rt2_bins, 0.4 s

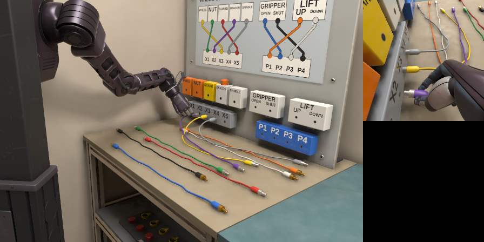R 554 -444 59, 49 -47 -73, -86 -36 -35, 3, tips 10 28 105, 13 49 106, 6 38 53, -8 36 46, -19 35 42. Base. Camera -761 -495 408, 96 7 -28, 8 -100 1

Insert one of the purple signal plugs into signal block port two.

0 130 123 128 118 121 154 255 128 128 128 128 128 128 128 128 128 128 128 128 128 128 128 128 128 128
